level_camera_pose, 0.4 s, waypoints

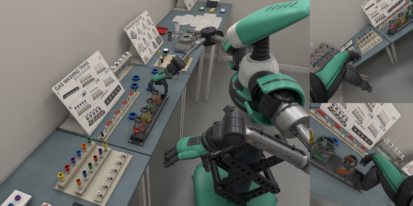R 9 820 1157, 0 100 0, -95 0 32, 65, tips 15 7 124, 24 86 125, 7 86 125, -10 40 66, -22 39 59. L 92 610 478, 1 100 0, 94 -1 -34, 96, tips 15 12 123, 21 -106 124, 4 -106 125, -13 -107 122, -28 -104 102. Base. Camera 908, -1 62 79, 100 2 0
R502705539500600500405500532065t500500500i500500500m500500500r500500500l500500500 L523652369501600500594499466096t500500500i500500500m500500500r500500500l500500500 B500500500

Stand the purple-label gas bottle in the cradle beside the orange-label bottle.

R518696575500600499402500521065r500500499l500500499
